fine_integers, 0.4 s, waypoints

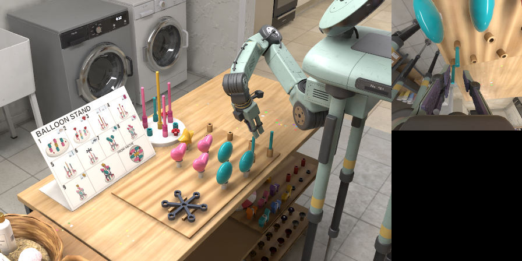R 400 102 161, -11 -41 -91, 97 -26 0, 28. Base. Camera -307 1350 1068, 52 -66 -54, -79 -62 -1
40016,10230,16076,22496,17227,-5020,2757,0,0,0

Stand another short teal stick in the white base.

40191,10197,9505,22586,17291,-4939,2757,4,4,0
